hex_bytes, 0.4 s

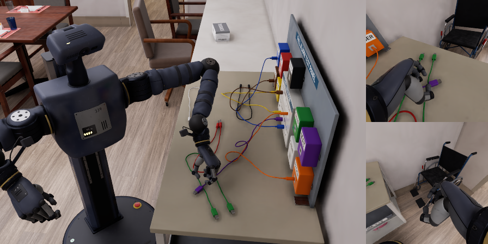R -378 716 624, 43 86 26, 52 0 -85, 14, tips 17 26 106, 17 67 108, 7 43 75, -10 40 66, -21 39 60. L 36 904 903, -32 88 -35, -73 0 68, 14, tips 17 -27 106, 17 -68 108, 6 -43 74, -9 -40 66, -21 -39 59. Base. Camera 941, -2 57 82, 100 4 0

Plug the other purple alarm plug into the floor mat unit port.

800800800800800800DB48008008008008008008008008008008008008008008007B680097D7FB81A7FDDB5800800800800800800800800800800800800800800800800800800
